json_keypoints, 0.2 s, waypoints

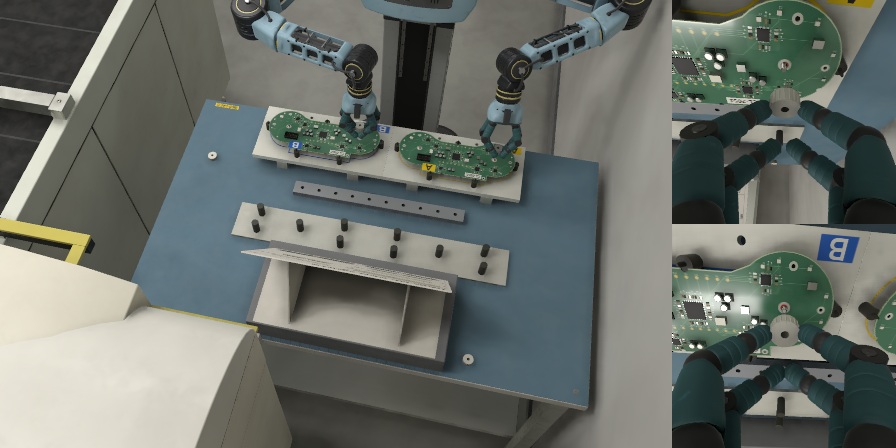R 427 -76 119, 10 1 -99, -9 100 0, 19, tips 18 -16 131, 19 18 131, -19 7 127, -19 -6 127. L 423 281 125, 47 5 -88, -9 100 0, 19, tips 18 18 131, 19 -17 131, -19 -10 129, -19 10 129. Base. Camera 1506 157 1526, -49 -14 -86, -23 97 -3
{"right": {"points": [415.1, -76.9, 238.8, 429.2, -94.8, 119.4, 425.6, -56.5, 119.4], "thumb": [18.3, -16.5, 130.7], "index": [18.6, 18.3, 131.2], "middle": [-18.6, 7.4, 127.2], "ring": [-18.6, -6.5, 127.3]}, "left": {"points": [366.6, 275.6, 231.0, 420.8, 300.6, 125.1, 424.5, 261.8, 125.0], "thumb": [18.3, 18.2, 131.1], "index": [18.6, -17.0, 130.6], "middle": [-18.6, -10.0, 128.7], "ring": [-18.6, 9.8, 129.0]}, "base": [0.0, 0.0, 0.000]}

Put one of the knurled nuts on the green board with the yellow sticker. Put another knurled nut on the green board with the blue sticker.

{"right": {"points": [415.7, -77.0, 219.3, 429.1, -87.5, 100.0, 426.9, -64.2, 100.0], "thumb": [18.3, -8.7, 127.9], "index": [17.6, 3.3, 125.2], "middle": [-18.6, 6.2, 126.7], "ring": [-18.6, -4.6, 126.7]}, "left": {"points": [367.3, 275.4, 212.3, 422.2, 292.9, 106.4, 424.5, 269.0, 106.3], "thumb": [18.3, 13.3, 129.8], "index": [18.6, -9.7, 128.5], "middle": [-18.6, -10.7, 129.0], "ring": [-18.6, 10.1, 129.2]}, "base": [0.3, 0.0, 0.000]}
